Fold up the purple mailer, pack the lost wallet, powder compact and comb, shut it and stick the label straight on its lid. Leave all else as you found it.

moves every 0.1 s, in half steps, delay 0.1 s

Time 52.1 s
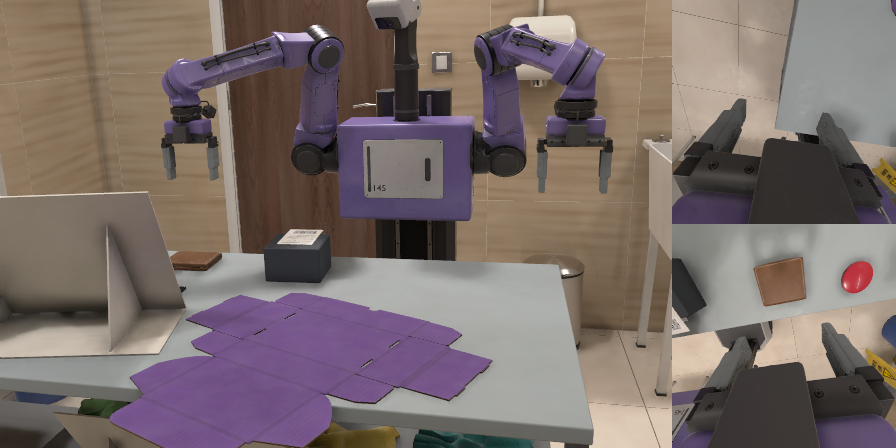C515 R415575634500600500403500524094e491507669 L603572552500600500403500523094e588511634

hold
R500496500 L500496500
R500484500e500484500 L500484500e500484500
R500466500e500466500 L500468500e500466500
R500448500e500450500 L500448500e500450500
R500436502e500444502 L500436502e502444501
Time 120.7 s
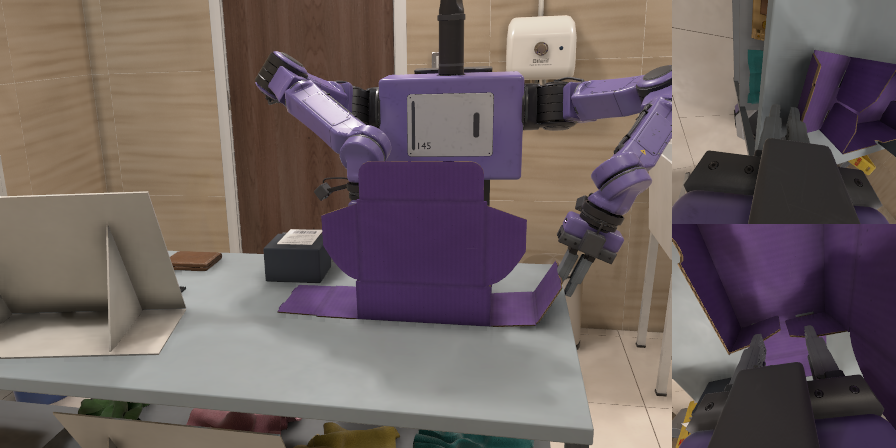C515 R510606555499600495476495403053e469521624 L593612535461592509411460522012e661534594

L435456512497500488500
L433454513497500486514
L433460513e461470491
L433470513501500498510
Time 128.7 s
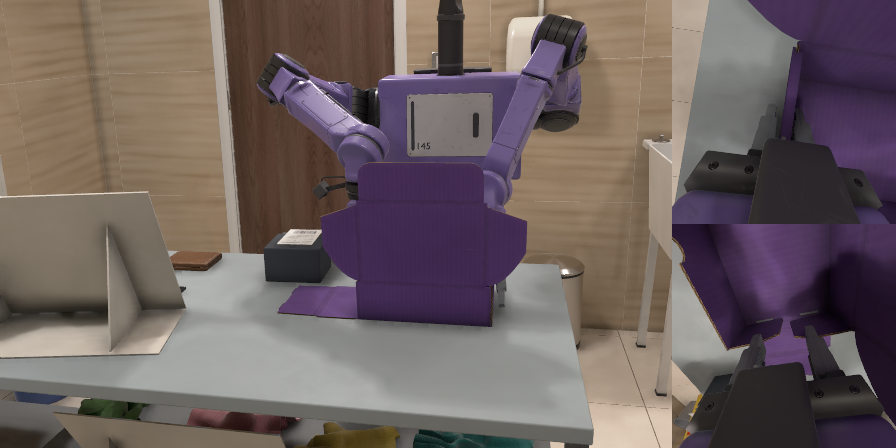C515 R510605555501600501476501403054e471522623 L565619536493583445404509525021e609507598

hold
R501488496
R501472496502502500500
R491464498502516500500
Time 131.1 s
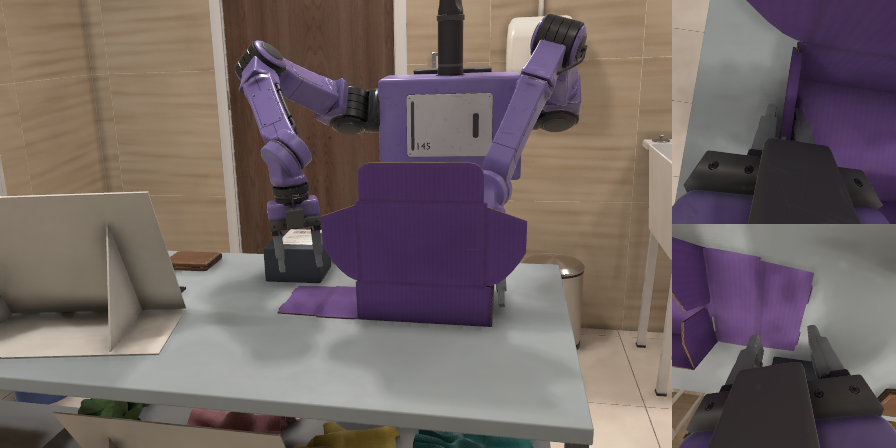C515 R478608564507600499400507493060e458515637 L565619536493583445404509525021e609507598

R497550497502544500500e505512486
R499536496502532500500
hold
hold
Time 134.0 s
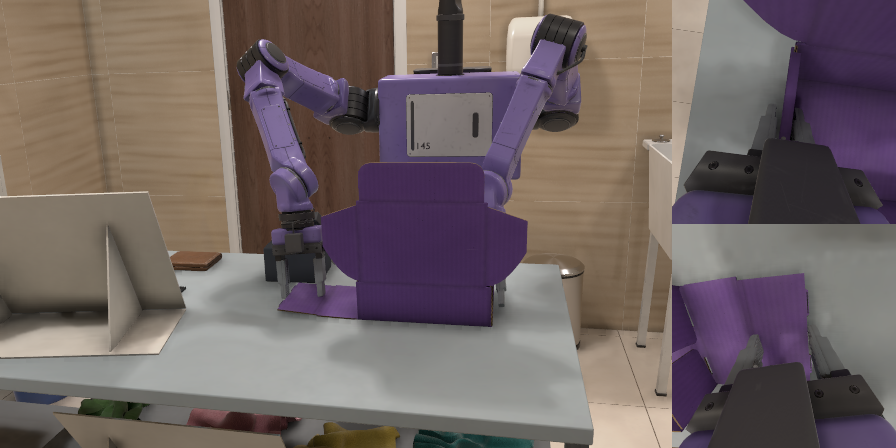C515 R479621562504597477402508517061e459515635 L565619536493583445404509525021e609507598

R504498493496516493500
R503498489501524489500
R503492489503522495500
R506486492502514501500
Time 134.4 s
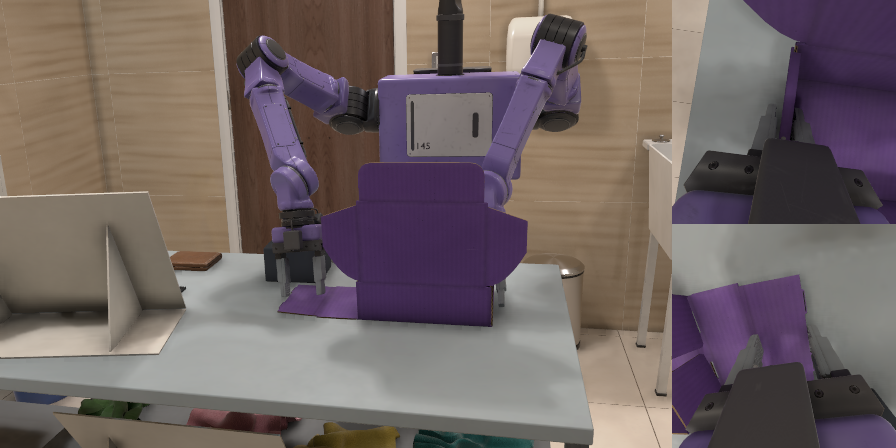C515 R479620562504596472404511526061e459513637 L565619536493583445404509525021e609507598

R513472493
R518458491
R524450490
R532446488
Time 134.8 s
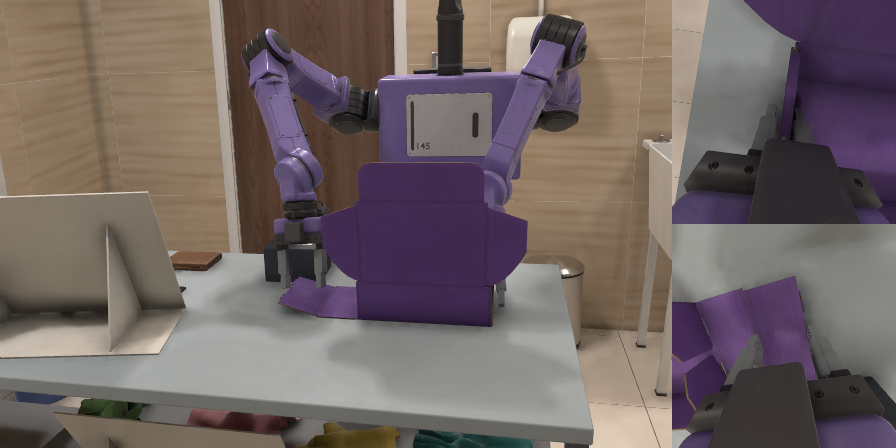C515 R480615561500596473405509530061e462509637 L565619536493583445404509525021e609507598

R536450487
R542454485 L499520494494498500500
R544460485
R540466486e515486500
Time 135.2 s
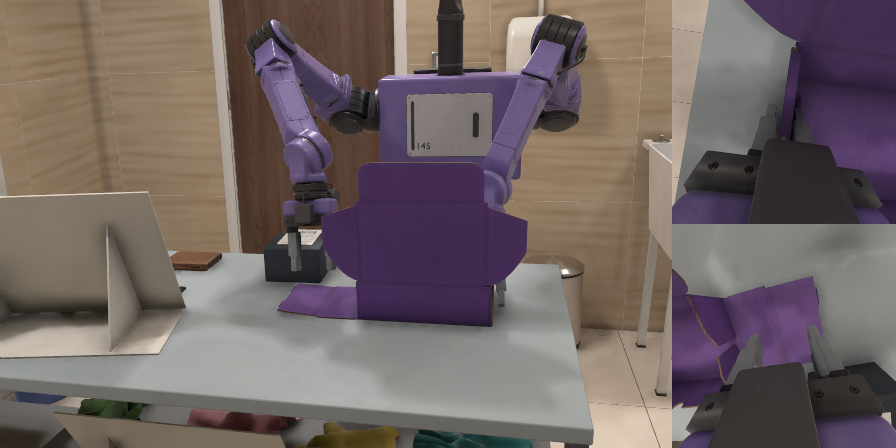C515 R486606560501596473405509530060e464504638 L565619536493583445404509525021e609507598

R532476488
R515488492502498500500
R474508504515492500500
R434526517527484501495
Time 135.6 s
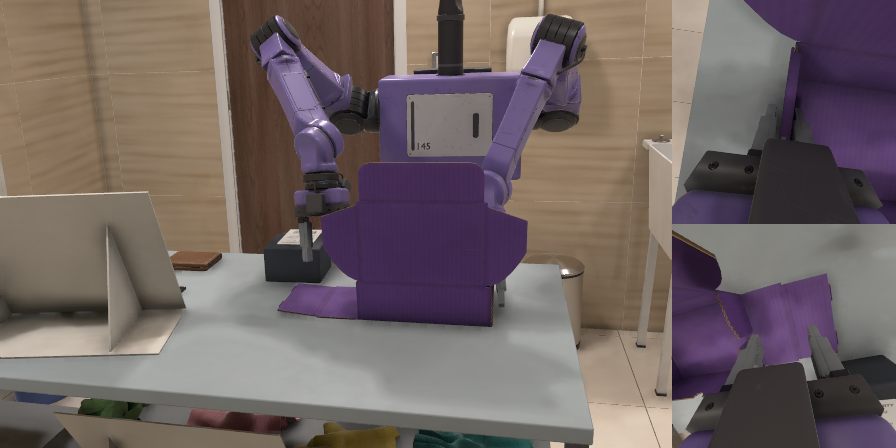C515 R491602559502596473405510529060e467502638 L565619536493583445404509525021e608507598

R403542524538486503500
R395552524538490503460e466558486
R401564523532496502460e473558482
R414570518521498503487e477556483
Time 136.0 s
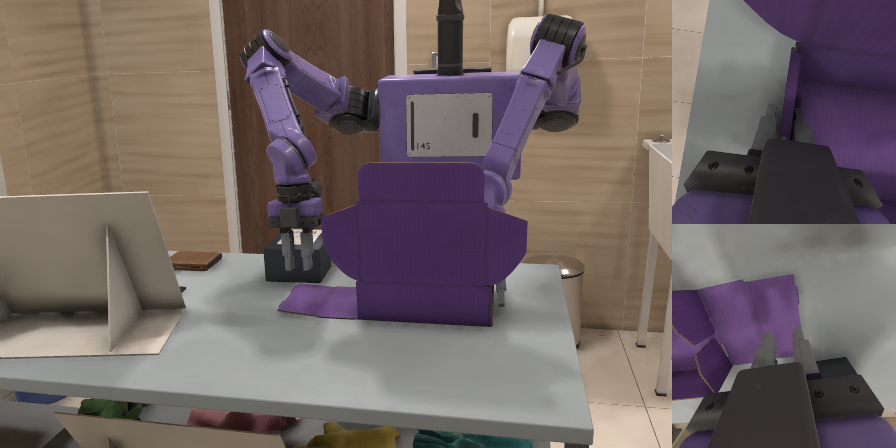C515 R476608563501600493403503523015e461509637 L565619536493583445404509525021e608507598

R441556513513500503500
R470532503
hold
hold
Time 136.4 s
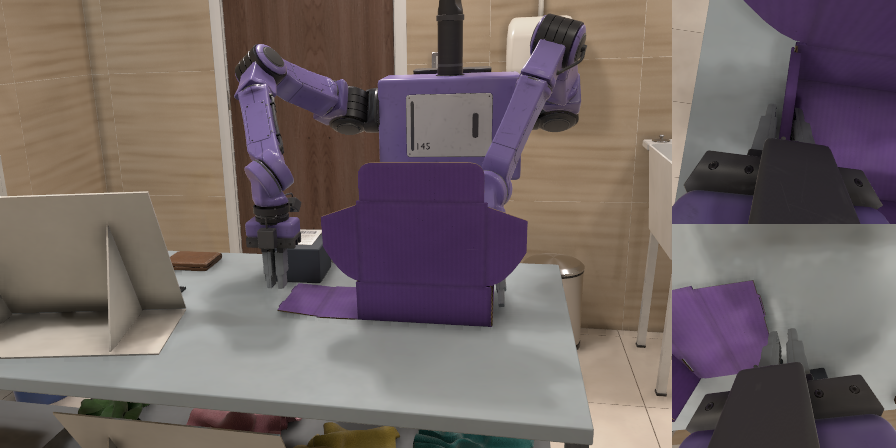C515 R466617565500600500403500523012e458517635 L565619536493583445404509525021e609507598

hold
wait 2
R501528496
R502550493500498498500
R509554494499498496500
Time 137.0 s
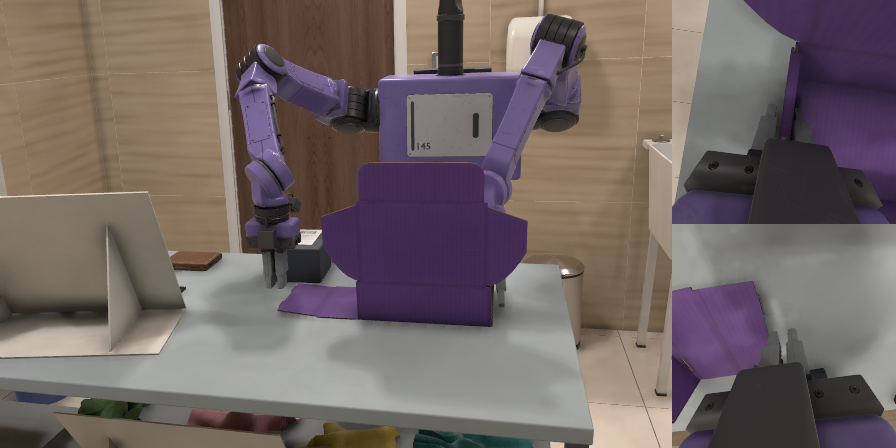C515 R466617565500600500403500523012e458517635 L565619536493583445404509525021e608507598

R512532491498500492500
R515502492498500490500
R515484492497500486500
R515472492495500479500
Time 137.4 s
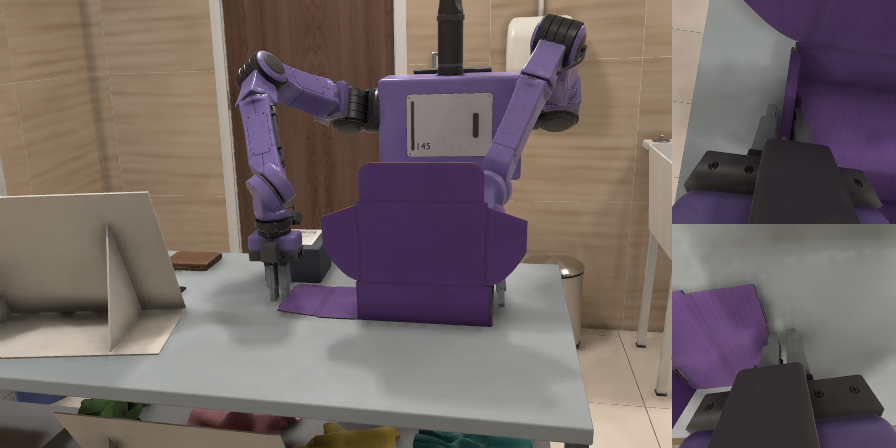C515 R468623564503600499403503523012e458521633 L565619536493583445404509525021e608507598

R520466491492500469500
R528464489490500461500
R534466487490500459500
R544472485490500461500
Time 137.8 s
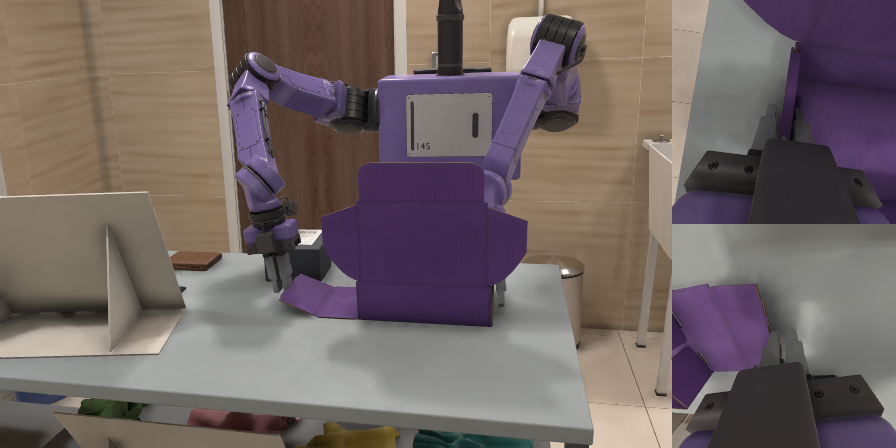C515 R470617564517598496404518523011e453521638 L565619536493583445404509525021e609507598

R551482483491500465500
R560490483496500474500e489522505
R562492482498498484503
R562480482501500496500
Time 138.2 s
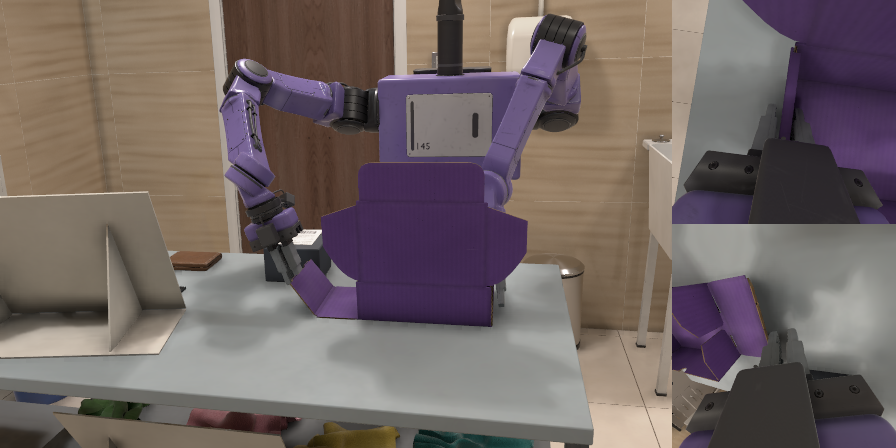C515 R477613562536593491410538521012e449525641 L565619536493583445404509525021e609507598

R561468480501500504505
R563458480502500510500
R563454480503500514507
R565460480
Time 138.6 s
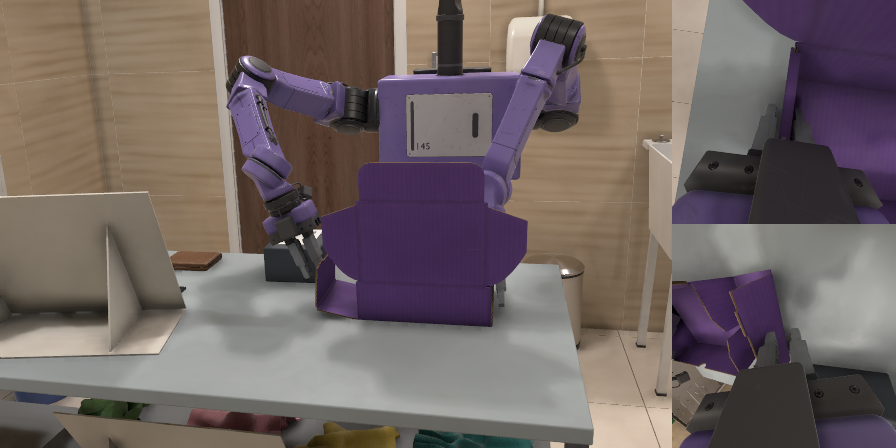C515 R487608560536593491410538521019e453522639 L565619536493583445404509525021e609507598

R565470481500500502511
R565486480497500488500
R565496480495500479521
R563506480495500472500
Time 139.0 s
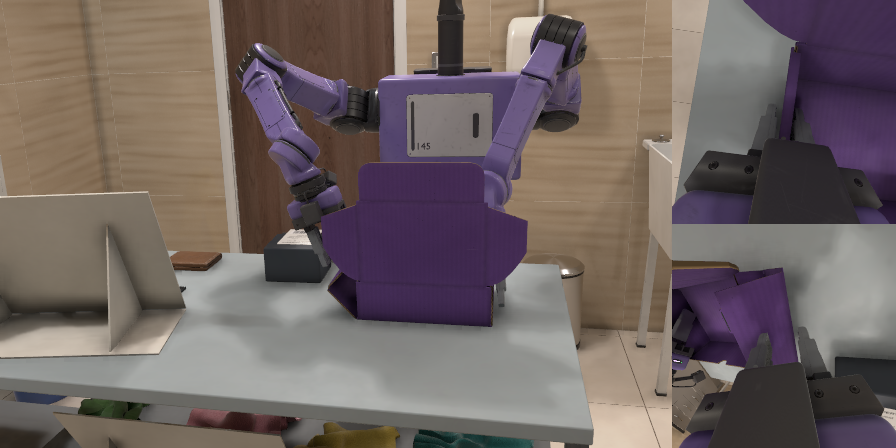C515 R498602557534594491409535522036e458516635 L565619536493583445404509525021e608507598

R557512481495500472500
R540512486497500480500e488532495
hold
R505506495499500496500
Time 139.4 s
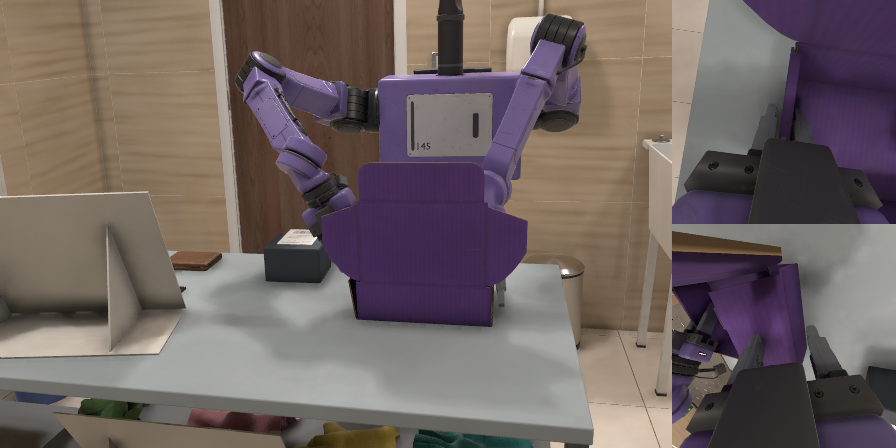C515 R508603555547587489415549520057e457521633 L565619536493583445404509525021e608507598

hold
hold
R512510491491504506500
R525514483483510515500
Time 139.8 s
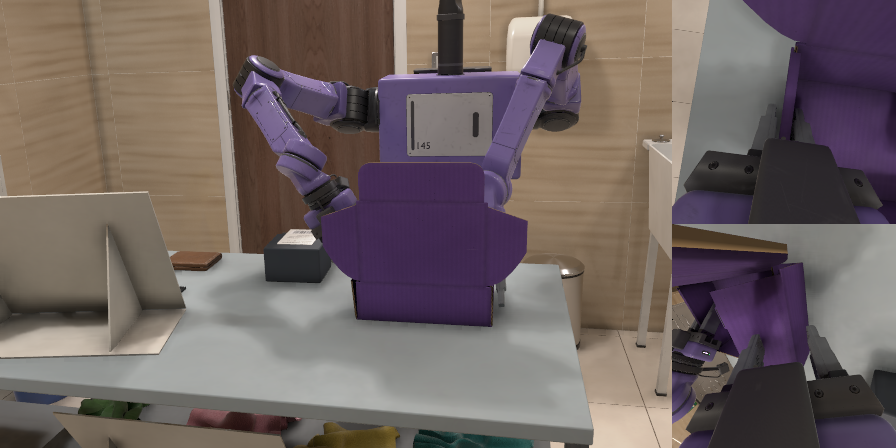C515 R509603555549586488416550520058e456523634 L565619536493583445404509525021e608507598

R531520478478514526500
R528524479478514534504
R518524481480512536500
R509522485484508533503
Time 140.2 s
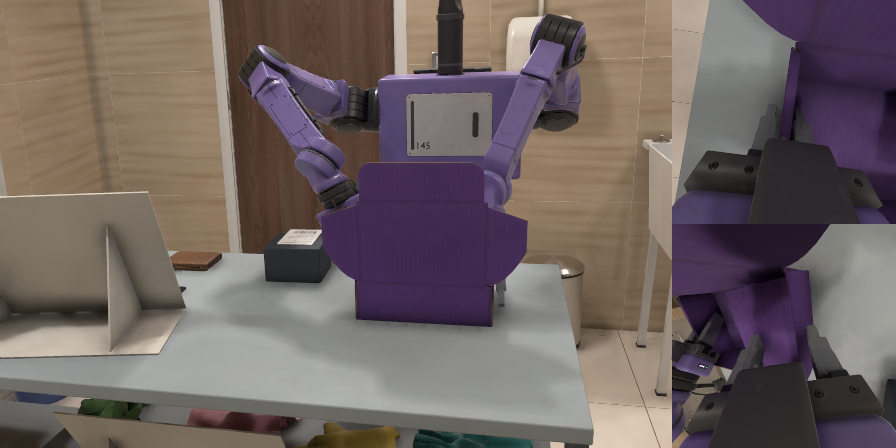C515 R513605552538589476412543520061e462516632 L565619536493583445404509525021e608507598

R501520487487506530500
R499520490488506528500
R497526488486506533500
R495530489481508538500
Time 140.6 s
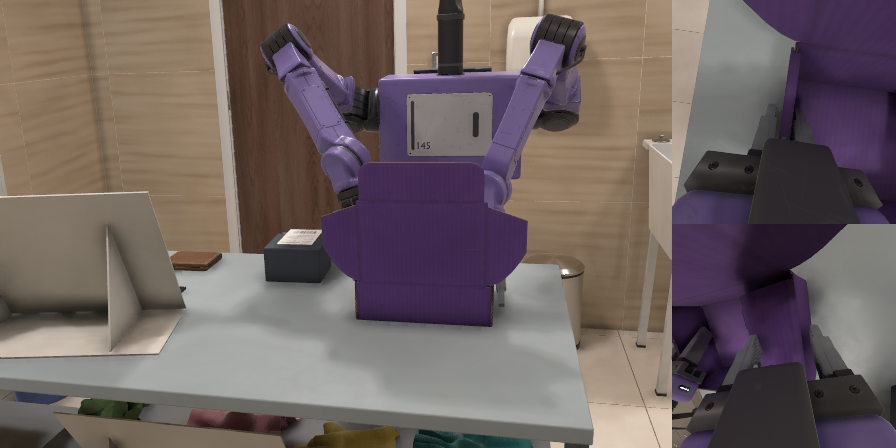C515 R514608551520592466406528521065e475506629 L565619536493583445404509525021e608507598

R489532488477506541500
R483528490475504539500
R483518490482502527500
Re585504503
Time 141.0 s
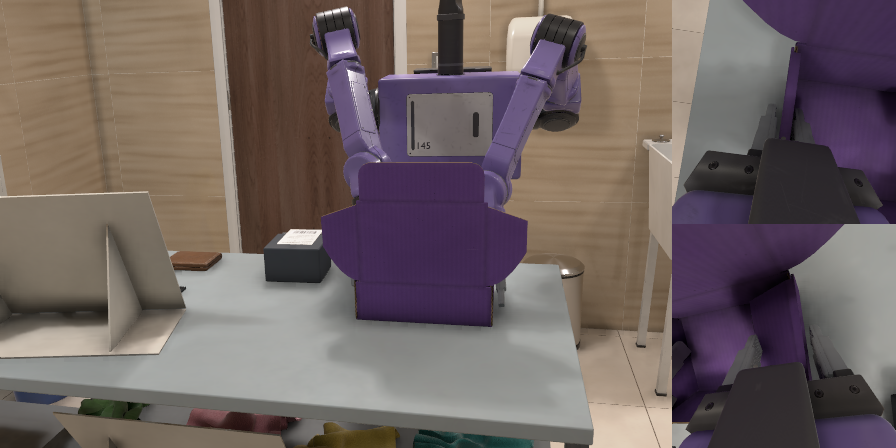C515 R513613550499589454403511522065e505498626 L565619536493583445404509525021e608507598

Re513502501
Re481500499
Re466500496
Re450500496
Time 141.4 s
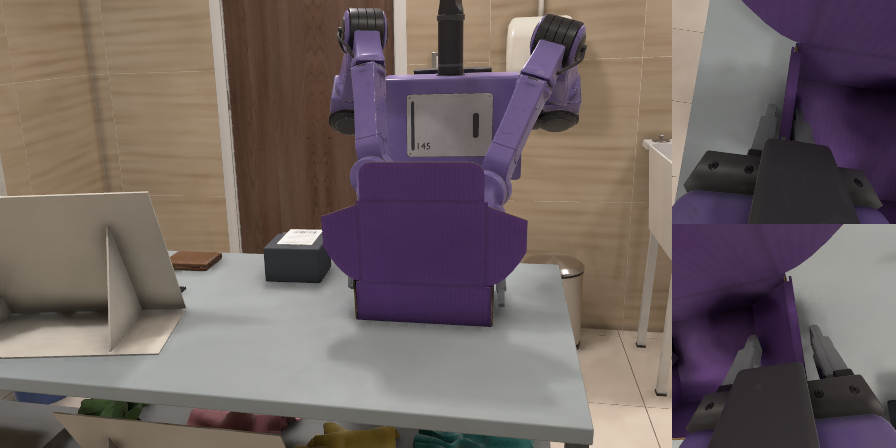C515 R512613549494586450403506522065e514499626 L565619536494583445404509525021e608507598

R497504497499500502493e435504496
R493508496494500508500e464506495
R486512493487500516491e475512492
R484514494488500517500e496512491
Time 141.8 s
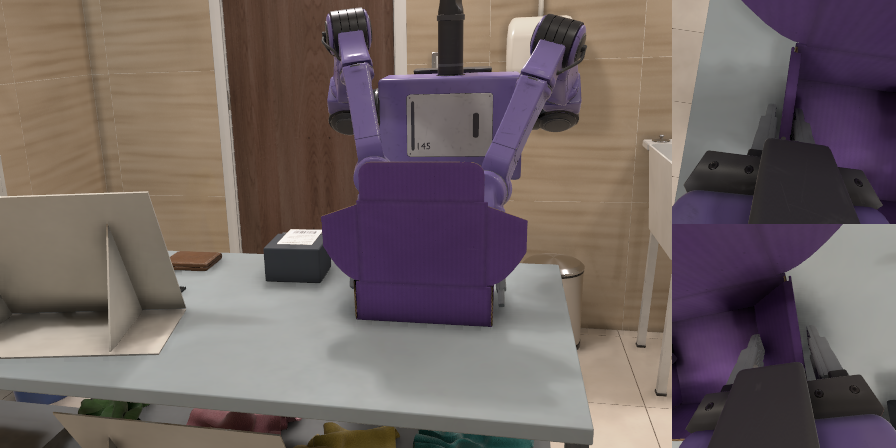C515 R512614549493586449403505522058e506499625 L565619536493583445404509525021e608507598

R482514494491500515492e502510491
R483512498499500511500e513506495
R484510500500500508492e514502497
R485506500e502502500
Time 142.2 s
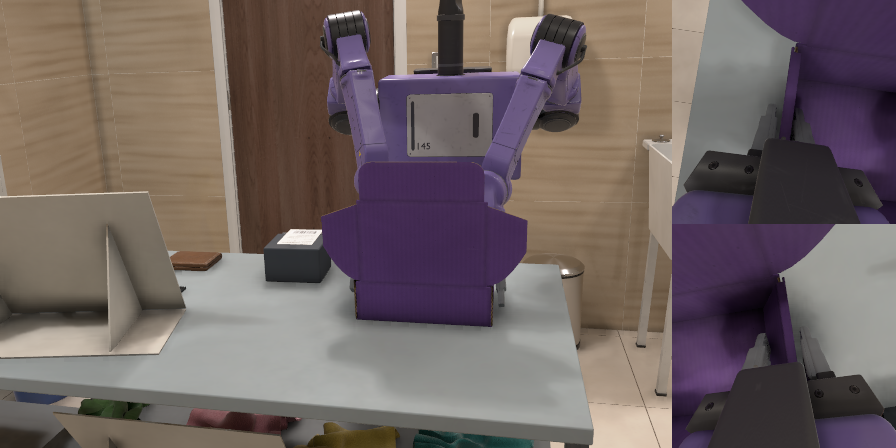C515 R509615549485582444402498522041e506500624 L565619536493583445404509525021e608507598

R485504500500502500493e485500500
R483504498501502496500e471500501
R481504499500502494490e466500502
R484504496499500496500e476502502 L500520494
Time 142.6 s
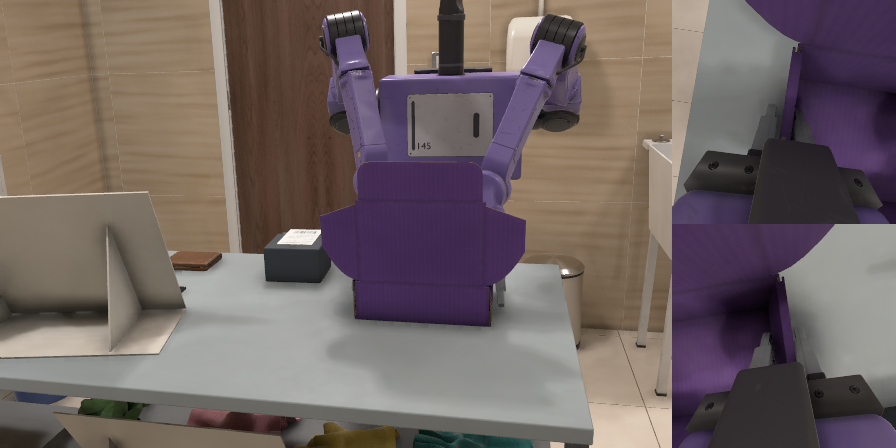C515 R509615550486582444402498522028e504500624 L564619536494583445404509525021e608507598

R495508495500500500490
R499506494501500504490
R499508494501500504492
hold
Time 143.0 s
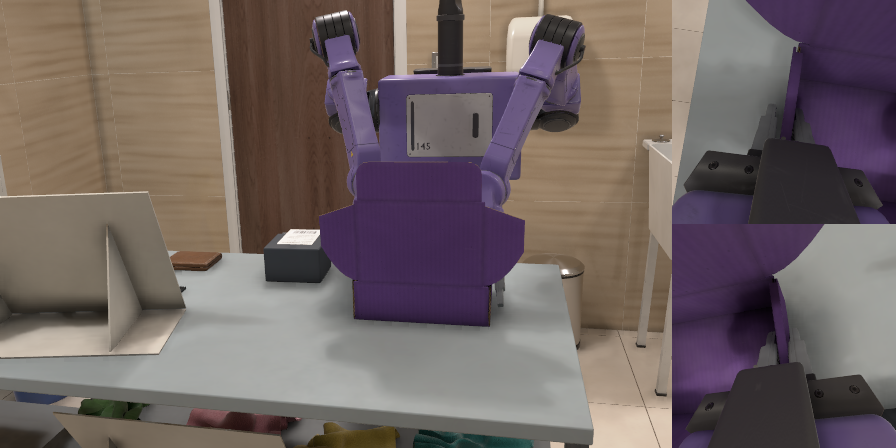C515 R508615550489582443403502522016e500500624 L564619536494583445404509525021e608508598

hold
hold
hold
R499508496501500504507
